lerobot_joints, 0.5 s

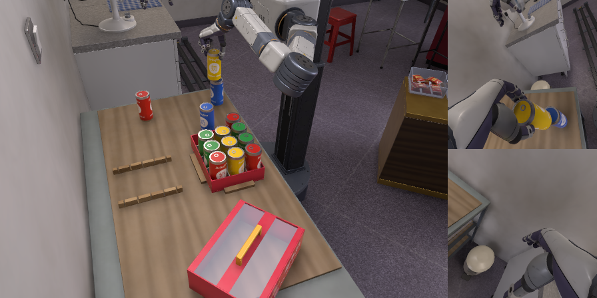R joints 108 69 -76 121 -97 90 -130, 480 -288 1133, 0 0 -100, 100 0 0, 96, tips 15 -12 123, 21 106 124, 4 106 125, -13 107 122, -28 104 102. L joints 93 60 -67 139 96 -71 25, 361 112 1066, 0 -1 -100, -54 84 -1, 45, tips 15 -16 124, 24 -76 125, 6 -76 125, -10 -42 57, -22 -41 52. Torso joints 648. Camera 736 1254 1649, -26 -71 -66, -94 34 0
{"right_j1.pos": 108.2, "right_j2.pos": 69.4, "right_j3.pos": -75.8, "right_j4.pos": 120.5, "right_j5.pos": -97.3, "right_j6.pos": 90.3, "right_j7.pos": -129.7, "right_grip.pos": 100, "right_thumb_x.pos": 14.9, "right_thumb_y.pos": -12.0, "right_thumb_z.pos": 123.1, "right_index_x.pos": 21.1, "right_index_y.pos": 105.6, "right_index_z.pos": 124.2, "right_middle_x.pos": 3.9, "right_middle_y.pos": 106.3, "right_middle_z.pos": 125.3, "right_ring_x.pos": -12.5, "right_ring_y.pos": 106.7, "right_ring_z.pos": 121.6, "right_little_x.pos": -28.1, "right_little_y.pos": 104.4, "right_little_z.pos": 102.2, "left_j1.pos": 93.5, "left_j2.pos": 60.0, "left_j3.pos": -67.0, "left_j4.pos": 138.6, "left_j5.pos": 96.0, "left_j6.pos": -71.1, "left_j7.pos": 25.1, "left_grip.pos": 47, "left_thumb_x.pos": 15.0, "left_thumb_y.pos": -16.2, "left_thumb_z.pos": 124.4, "left_index_x.pos": 24.2, "left_index_y.pos": -76.1, "left_index_z.pos": 125.2, "left_middle_x.pos": 6.1, "left_middle_y.pos": -76.1, "left_middle_z.pos": 125.3, "left_ring_x.pos": -10.3, "left_ring_y.pos": -41.6, "left_ring_z.pos": 56.7, "left_little_x.pos": -21.8, "left_little_y.pos": -41.4, "left_little_z.pos": 51.5, "t1.pos": 648.4}

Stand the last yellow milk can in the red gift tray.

{"right_j1.pos": 108.2, "right_j2.pos": 69.4, "right_j3.pos": -75.8, "right_j4.pos": 120.5, "right_j5.pos": -97.4, "right_j6.pos": 90.3, "right_j7.pos": -129.7, "right_grip.pos": 100, "right_thumb_x.pos": 14.9, "right_thumb_y.pos": -12.0, "right_thumb_z.pos": 123.1, "right_index_x.pos": 21.1, "right_index_y.pos": 105.6, "right_index_z.pos": 124.2, "right_middle_x.pos": 3.9, "right_middle_y.pos": 106.3, "right_middle_z.pos": 125.3, "right_ring_x.pos": -12.6, "right_ring_y.pos": 106.7, "right_ring_z.pos": 121.6, "right_little_x.pos": -28.1, "right_little_y.pos": 104.4, "right_little_z.pos": 102.2, "left_j1.pos": 87.5, "left_j2.pos": 79.5, "left_j3.pos": -63.4, "left_j4.pos": 130.2, "left_j5.pos": 104.8, "left_j6.pos": -71.5, "left_j7.pos": 2.4, "left_grip.pos": 32, "left_thumb_x.pos": 16.7, "left_thumb_y.pos": -35.6, "left_thumb_z.pos": 121.2, "left_index_x.pos": 23.0, "left_index_y.pos": -66.0, "left_index_z.pos": 123.4, "left_middle_x.pos": 6.0, "left_middle_y.pos": -67.2, "left_middle_z.pos": 123.1, "left_ring_x.pos": -10.1, "left_ring_y.pos": -42.5, "left_ring_z.pos": 55.8, "left_little_x.pos": -21.3, "left_little_y.pos": -41.0, "left_little_z.pos": 51.8, "t1.pos": 648.5}
